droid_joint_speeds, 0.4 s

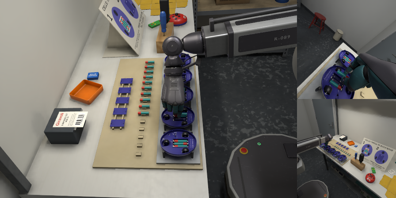R joints -3 84 52 37 -83 -92, 561 141 79, 0 0 -100, 0 100 0, 0, tips 15 40 122, 16 61 122, 6 33 76, -8 29 68, -17 31 60. Torso joints 689. Base. Camera 546 790 778, 13 -71 -69, -99 -8 -10

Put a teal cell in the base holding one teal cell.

[0.06, -0.06, -0.002, 0.16, 0.05, -0.04, 0.99, 0.000, 0.000, 0.000, 0.000, 0.000, 0.000, 0.000, 0.000, 0.000, 0.000, 0.000, 0.000, 0.000, 0.000, 0.000, 0.000, 0.000, 0.000, 0.000]
